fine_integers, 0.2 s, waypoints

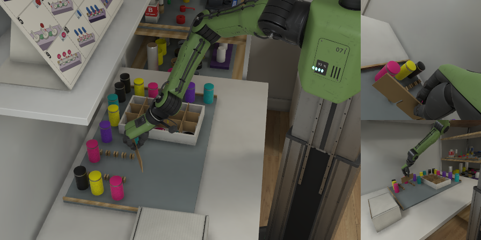R 278 -540 160, -9 -19 -98, 77 -63 5, 0, tips 15 41 124, 21 54 125, 4 55 126, -10 40 66. Base. Camera 1132 247 1293, -61 -43 -66, -58 82 0
27809,-54007,16012,27128,12819,-2500,0,1501,4062,12421,2083,5397,12511,414,5518,12579,-996,4009,6648,0,0,0

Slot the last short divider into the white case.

27679,-54111,16018,27155,12832,-2502,59,1594,5015,12110,2059,4789,12269,429,5267,12462,-1019,4015,6624,-2,0,-925
